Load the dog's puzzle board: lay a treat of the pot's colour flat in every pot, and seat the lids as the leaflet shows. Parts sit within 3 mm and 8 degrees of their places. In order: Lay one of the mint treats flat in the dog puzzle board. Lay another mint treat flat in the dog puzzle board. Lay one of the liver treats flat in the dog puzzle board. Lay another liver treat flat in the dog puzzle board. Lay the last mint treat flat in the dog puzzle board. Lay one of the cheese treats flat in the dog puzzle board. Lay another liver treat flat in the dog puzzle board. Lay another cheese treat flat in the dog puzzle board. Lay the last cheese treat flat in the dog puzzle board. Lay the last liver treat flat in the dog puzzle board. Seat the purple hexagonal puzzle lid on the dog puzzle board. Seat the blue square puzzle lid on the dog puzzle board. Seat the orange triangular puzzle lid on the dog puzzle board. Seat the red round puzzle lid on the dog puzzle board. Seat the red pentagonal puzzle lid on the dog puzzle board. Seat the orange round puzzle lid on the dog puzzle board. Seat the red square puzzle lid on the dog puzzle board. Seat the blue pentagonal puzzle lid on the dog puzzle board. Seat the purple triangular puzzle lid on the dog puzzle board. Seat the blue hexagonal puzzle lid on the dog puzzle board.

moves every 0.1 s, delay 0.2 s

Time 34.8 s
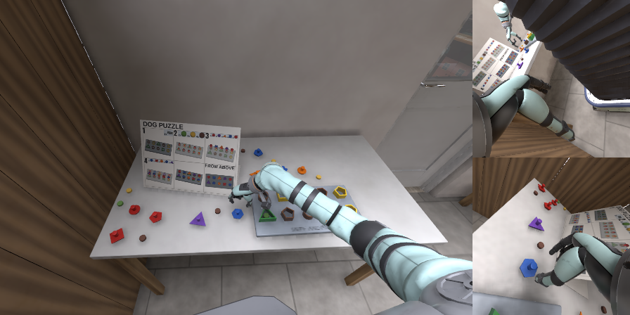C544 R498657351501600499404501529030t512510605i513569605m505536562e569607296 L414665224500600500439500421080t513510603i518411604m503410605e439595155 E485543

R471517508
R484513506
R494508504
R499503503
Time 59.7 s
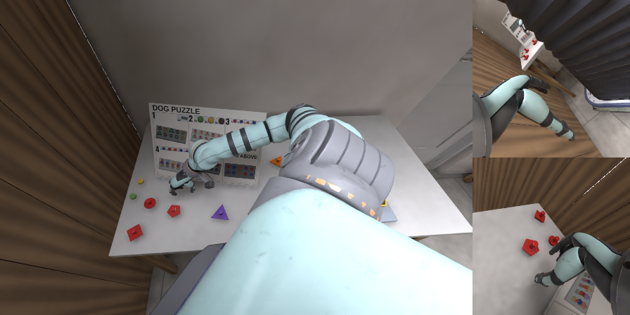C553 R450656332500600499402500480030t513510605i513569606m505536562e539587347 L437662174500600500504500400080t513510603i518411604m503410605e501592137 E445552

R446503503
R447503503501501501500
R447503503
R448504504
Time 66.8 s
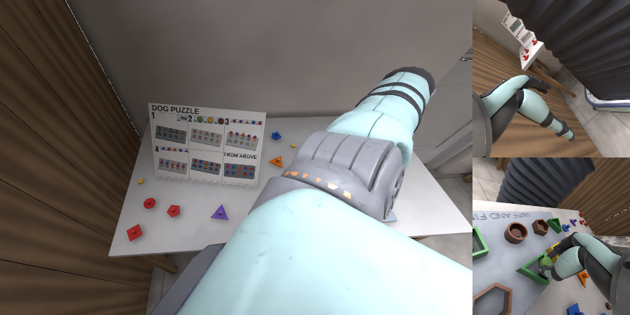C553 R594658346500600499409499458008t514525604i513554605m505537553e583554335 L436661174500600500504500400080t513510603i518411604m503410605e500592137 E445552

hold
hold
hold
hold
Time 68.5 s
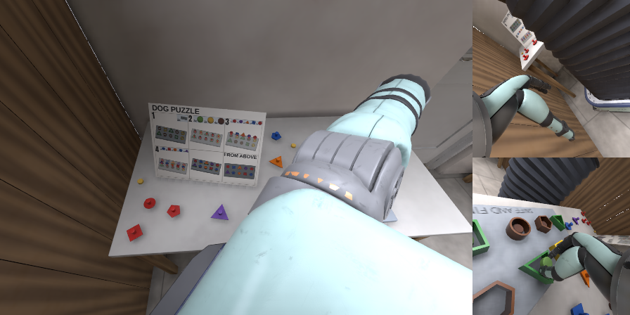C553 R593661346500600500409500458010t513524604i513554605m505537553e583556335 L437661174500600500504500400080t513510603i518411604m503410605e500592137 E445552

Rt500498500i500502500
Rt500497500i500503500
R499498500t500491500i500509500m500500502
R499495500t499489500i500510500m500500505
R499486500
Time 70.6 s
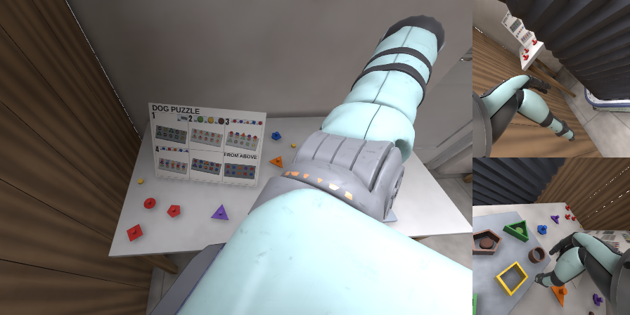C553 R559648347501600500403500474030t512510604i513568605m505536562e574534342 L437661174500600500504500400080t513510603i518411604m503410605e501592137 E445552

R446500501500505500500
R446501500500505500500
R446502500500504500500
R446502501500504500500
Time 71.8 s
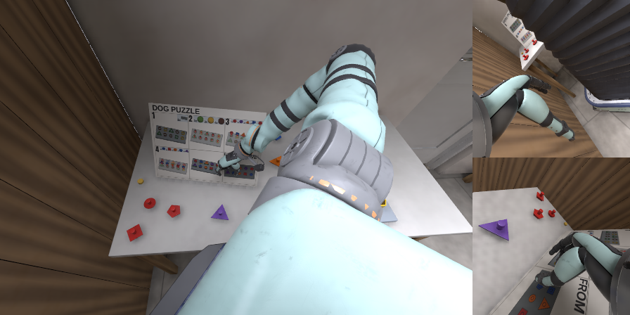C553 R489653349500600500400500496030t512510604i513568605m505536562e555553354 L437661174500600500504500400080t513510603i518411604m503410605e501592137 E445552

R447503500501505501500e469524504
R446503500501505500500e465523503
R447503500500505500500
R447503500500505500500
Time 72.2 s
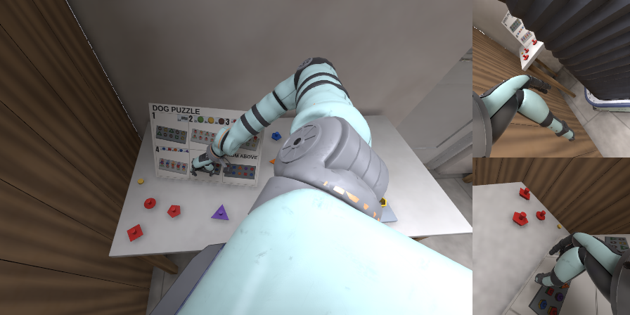C553 R466655349500600500400500503030t512510604i513568605m505536562e540563357 L437662174500600500504500400080t513510603i518411604m503410605e501592138 E445552

R447503501501505500500
R448504501501506501500
R448504501501506501500
R448504501501506501500
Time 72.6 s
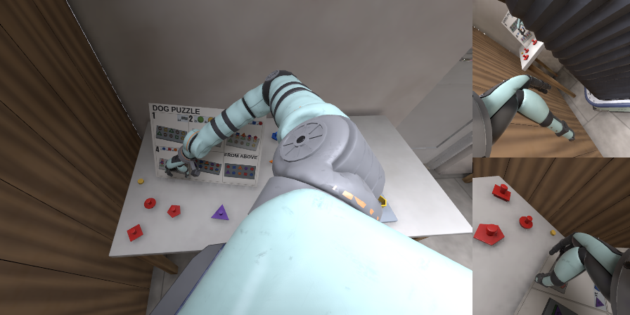C553 R443657350501600499401501511030t512510604i513568605m505536562e522571355 L437662174500600500504500400080t513510603i518411604m503410605e501592137 E445552

R447504501501507500500
R449504501500507500500
R455504501501507501500
R464504502501507501500
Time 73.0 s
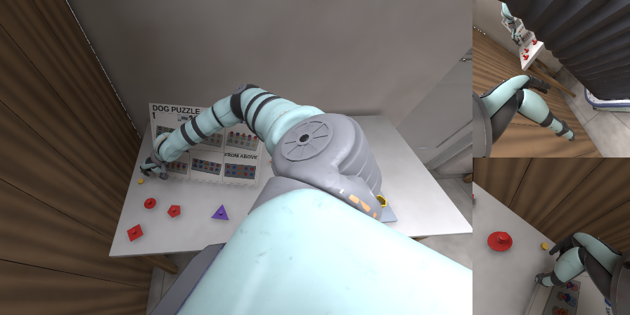C553 R419660350501600499402501520030t512510604i513568605m505536562e500576349 L437662174500600500504500400080t513510603i518411604m503410605e501592137 E445552

R479505503
R493506504501502501500
R499503504
hold
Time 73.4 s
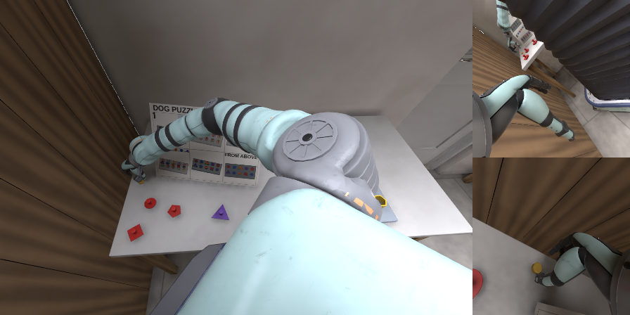C553 R407662351500600500404501527030t512510604i513568605m505536562e491579342 L437662174500600500504500400080t513510603i518411604m503410605e502592138 E445552

R501499501
hold
hold
hold
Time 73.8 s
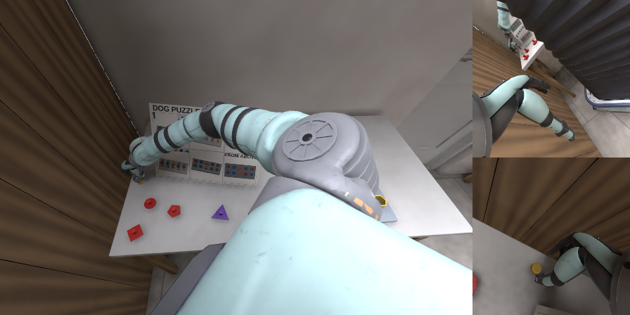C553 R406663352500600500404500528030t512510604i513568605m505536562e490579341 L437662174500600500504500400080t513510603i518411604m503410605e501592138 E445552

hold
R501499500
R502499500
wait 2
R501499499
hold
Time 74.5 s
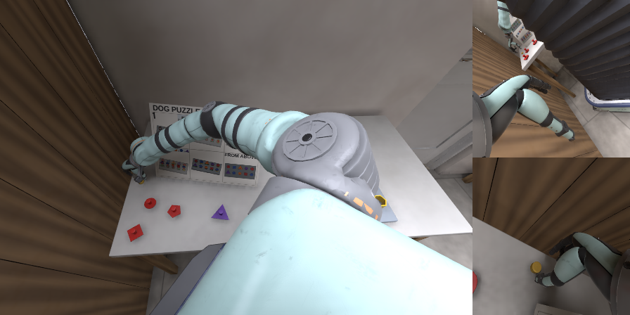C553 R407663352500600500404500528030t512510604i513568605m505536562e491579342 L437662174500600500504500400080t513510603i518411604m503410605e501592138 E445552

R501500500t500504500i500497500
R500511500t500509500i500492500
R500522500t500513500i500488500
R500520500t500511500i500488500
R500511500500500500500t500510500i500487500
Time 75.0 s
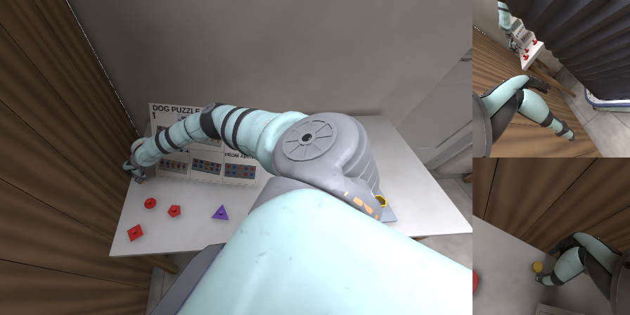C553 R407667352500600500404500528022t512515604i513564605m505536562e488583338 L437662174500600500504500400080t513510603i518411604m503410605e501592138 E445552

R500505500t500510500i500494500
Rt501502499i501495498
Rt501511496i502488495m500500498
Rt502519493i504480492m500500497
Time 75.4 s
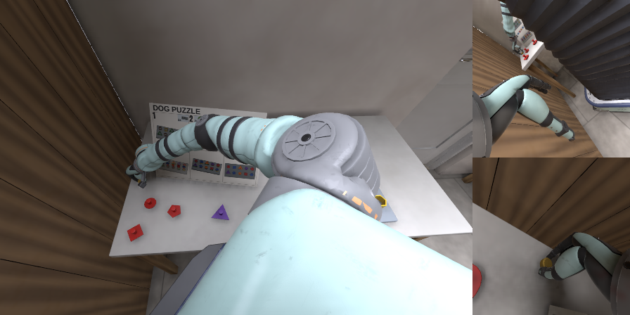C553 R406672352500600500404500528010t512523605i512555606m505536562e487585335 L437662174500600500504500400080t513510603i518411604m503410605e501592138 E445552

Rt502522492i504479492
Rt502522492i503478491m500500497
R501497500500499500500m500500497
R501486499500495500500t505521492e502488510
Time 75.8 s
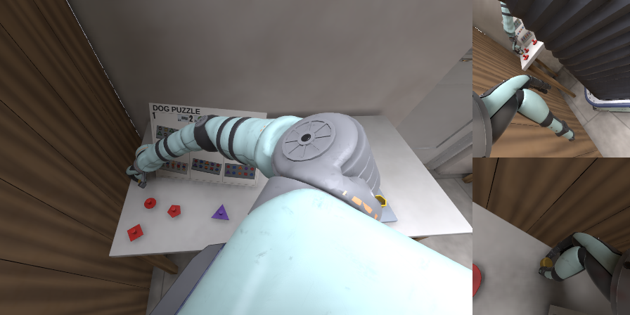C553 R406672352500600500404500528008t512524604i518553605m505536559e487585335 L437662174500600500504500400080t513510603i518411604m503410605e501592138 E445552

R503475499500490500500t508520493m500500497e507478520
R517473498500488500500t510520493i495479491
R533477496499489500500
R546484495499490500500t511521492i497478490m500501498
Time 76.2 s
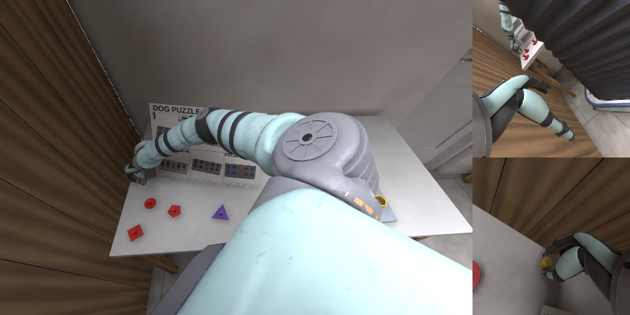C553 R408666352500600500402500518005t508526603i522551605m505536556e491577343 L437662174500600500504500400080t513510603i518411604m503410605e501592138 E445552

R554491494499490500500t507521492i504479491
R555495493499491500500
R555497492499491499500t500521492m500501499
R554497492499492499500
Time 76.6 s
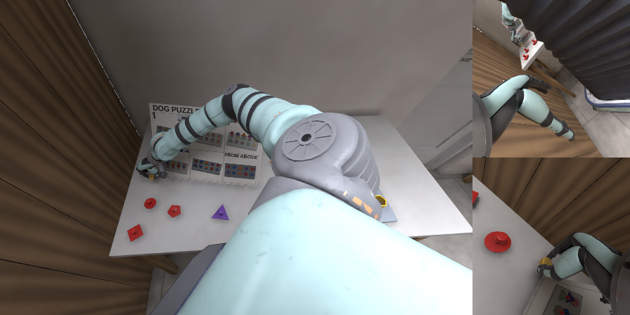C553 R427660350499600501400499503008t519524604i513552605m505537554e512572353 L437662174500600500504500400080t513510603i518411604m503410605e501592137 E445552

R554497493499493500500t498521492
R554498494499493500500
R555498494499494499500t497521492
R555497494499495499500
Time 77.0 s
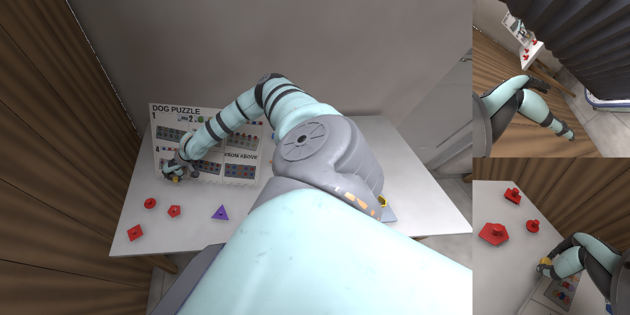C553 R451659347499600501400499492009t519524604i513553605m505538553e531567357 L437662174500600500504500400080t513510603i518411604m503410605e501592137 E445552

R554497495500495500500
R554497495500495500500
R554496495499496499500
R553496496499497499500
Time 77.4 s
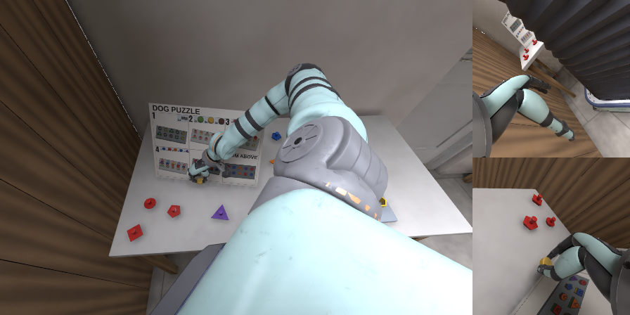C553 R474659344499600501401500484009t517524604i513553605m505538553e548560355 L437662174500600500504500400080t513510603i518411604m503410605e501592137 E445552

R553497496t498521492i504478491
R553496497500498500500
R553496497
R553496497
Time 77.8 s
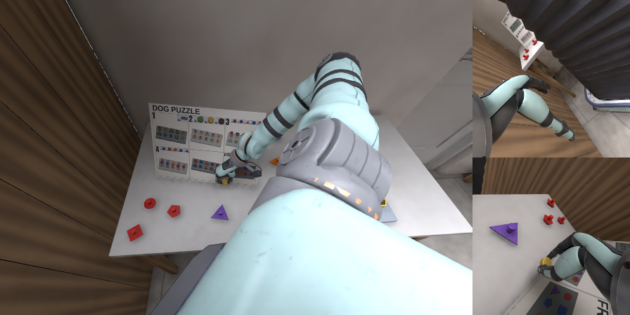C553 R498657343500600500402500481009t516524604i513553605m505538553e562552351 L437662174500600500504500400080t513510603i518411604m503410605e501592137 E445552

R553495498
R552495499
R552496500499501499500
R552496500
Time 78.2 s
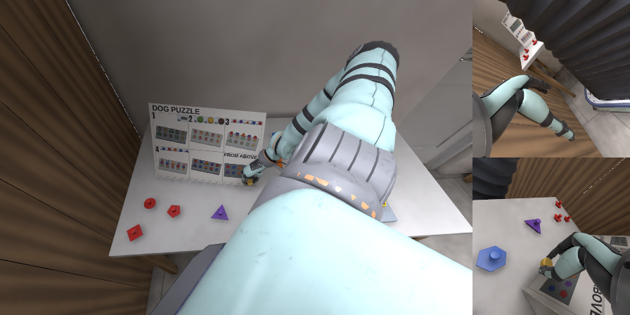C553 R521656342500600501402500480009t514524604i513553605m505538553e571543346 L437662174500600500504500400080t513510603i518411604m503410605e500592138 E445552

R552495501500502500500
R552495502500503500500
R552496503
R552498503500503499500
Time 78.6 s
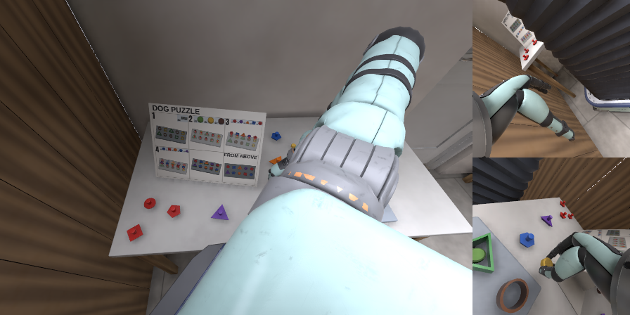C553 R545654342500600500402500482009t513524604i513553605m505538553e574538343 L437662174500600500504500400080t513510603i518411604m503410605e501592138 E445552

R550501504500504499500
R541507504500504500500
R529512504500504500500
R515512502
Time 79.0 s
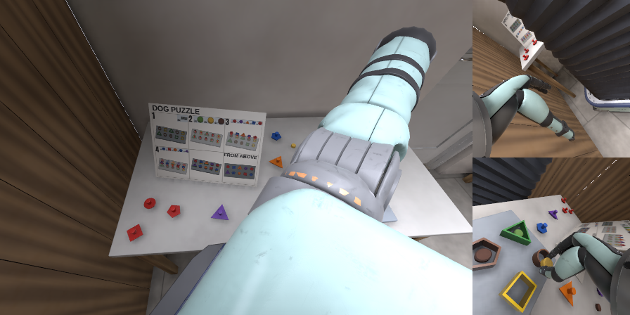C553 R568654344500600500401500487009t513524604i513553605m505538553e577541341 L437662174500600500504500400080t513510603i518411604m503410605e500592138 E445552

R504509500
R499507500
R498505500
R498502500
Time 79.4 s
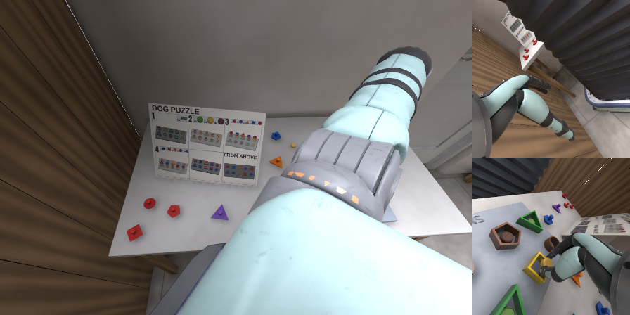C553 R574660344500600499401499490009t513524604i513553605m505538553e579547340 L436662174500600500504500400080t513510603i518411604m503410605e500592137 E445552

hold
hold
hold
hold
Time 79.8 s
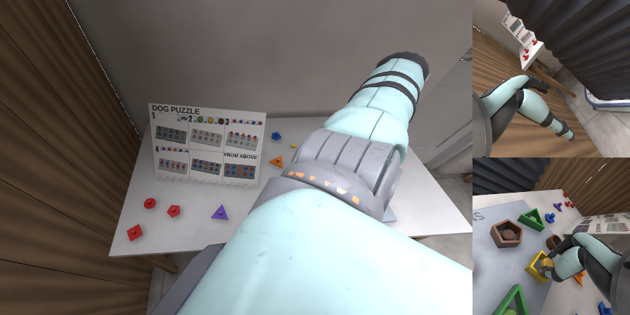C553 R574661344500600500401500490009t513524604i513553605m505538553e579548340 L437662174500600500504500400080t513510603i518411604m503410605e500592138 E445552

hold
hold
R497498500
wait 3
R498500500t501511497i502488496
R498501500t500501500i500499500
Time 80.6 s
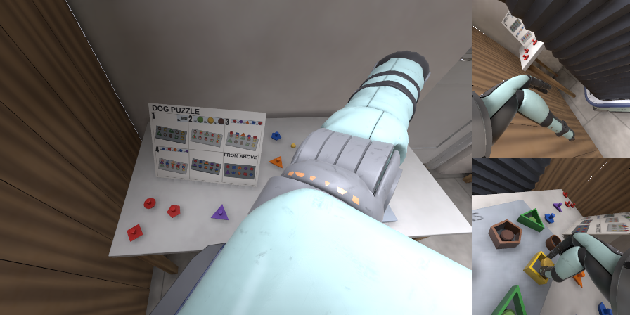C553 R573661344500600500401500490009t513524604i513553605m505538553e579548340 L437662174500600500504500400080t513510603i518411604m503410605e500592138 E445552

Rt500499500i500501500
Rt500499500i500502500
Rt500499499i500503500
Rt501498499i500504500
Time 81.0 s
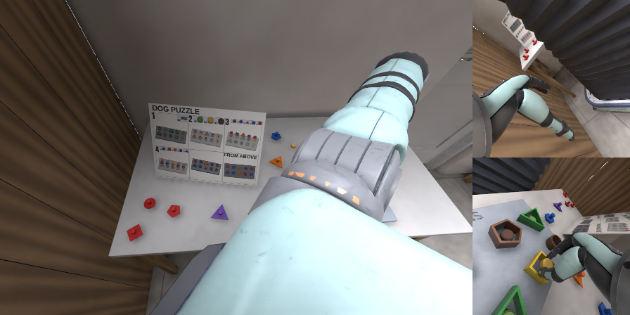C553 R573661344500600500401500490011t512522604i513553605m505538553e579548340 L437662174500600500504500400080t513510603i518411604m503410605e500592138 E445552

R499498500t500492500i499511500m500499503
R499495500t500492500i499513500m500498506
R499486500501500499500t500495500m500498506
R499479500t500499500i500502500m500500506
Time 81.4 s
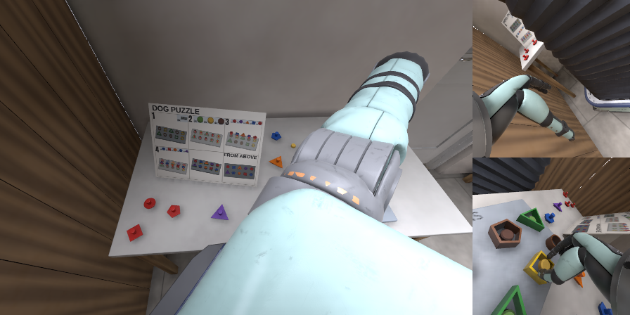C553 R573661344500600500401500490021t513516604i513562605m505537556e579547340 L436662174500600500504500400080t513510603i518411604m503410605e500592137 E445552

R498484499500500500500t500501501
Ri500498501
Rm500500501
Ri500499500m500500501
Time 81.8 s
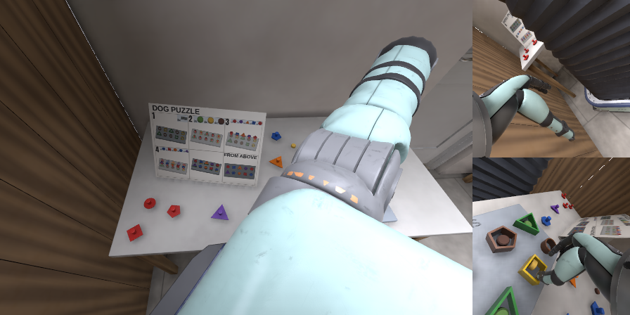C553 R573655344500600501401501490023t513515604i513564605m505537561e578542341 L437662174500600500504500400080t513510603i518411604m503410605e500592138 E445552

hold
hold
hold
hold
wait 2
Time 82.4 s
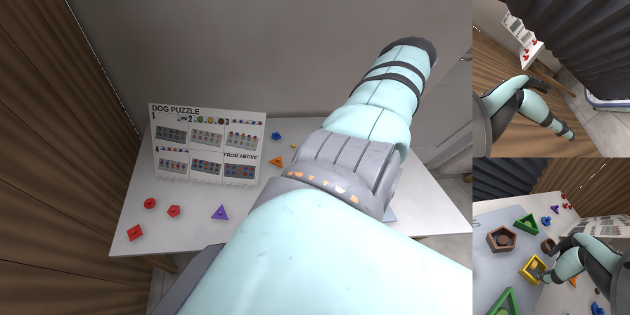C553 R573655344500600500401500490022t513515605i513563605m505537562e578542340 L437662174500600500504500400080t513510603i518411604m503410605e500592138 E445552

hold
R509504497
R517510494
R512512496
R503511499
R499508500
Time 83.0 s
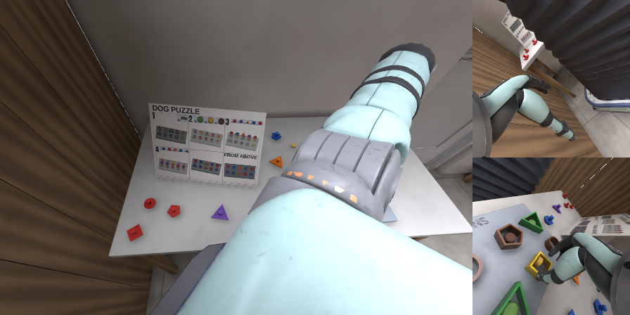C553 R578658343500600500401500490022t513515605i513563605m505537562e580547339 L437662174500600500504500400080t513510603i518411604m503410605e500592138 E445552

R498504500
R498500502
R498500504
R498500505
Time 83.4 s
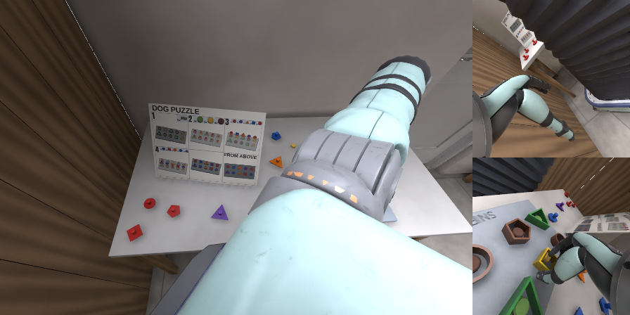C553 R578662343500600500401500490022t513515605i513563605m505537562e580549339 L437662174500600500504500400080t513510603i518411604m503410605e500592138 E445552

R498500505500500500500
R498500505
R498501505
R498500504i500499500
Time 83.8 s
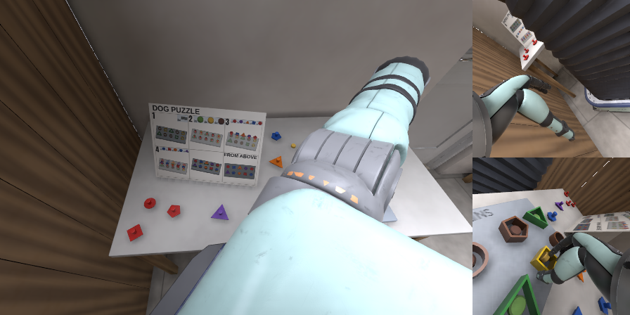C553 R577662345500600500401500490023t513515605i513564605m505537562e580550339 L437662174500600500504500400080t513510603i518411604m503410605e500592138 E445552

R498499503
hold
R498497500
R499490500
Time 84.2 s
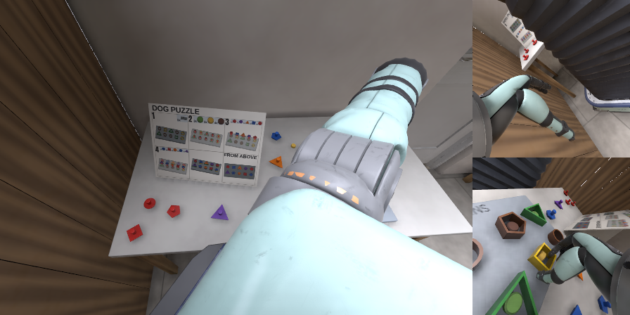C553 R577662346500600500401500490022t513515605i513563605m505537562e579551339 L437662174500600500504500400080t513510603i518411604m503410605e500592137 E445552

R498484500
R492482496
R487483493
R490489494
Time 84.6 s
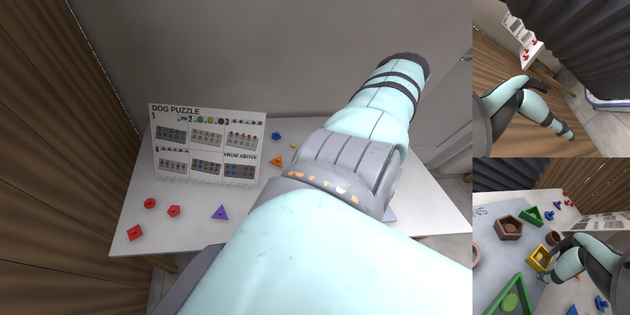C553 R576658346500600500401500490022t513515605i513563605m505537562e578545340 L436662174500600500504500400080t513510603i518411604m503410605e500592137 E445552

hold
hold
hold
hold
